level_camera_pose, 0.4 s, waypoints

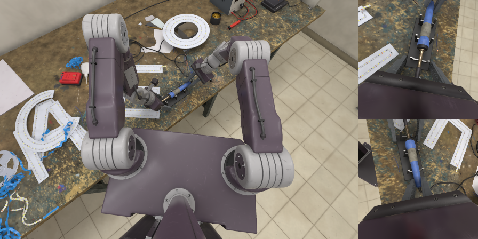R 52 767 508, -51 86 0, -58 -34 74, 19. L -84 796 404, 37 88 29, 62 0 -79, 74. Camera 814, 0 93 36, 100 0 0
R513692377449586500442466574019 L479699351537588529562500421074

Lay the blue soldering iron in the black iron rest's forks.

R513692377450586500442466574046 L479699351537588529561500421064
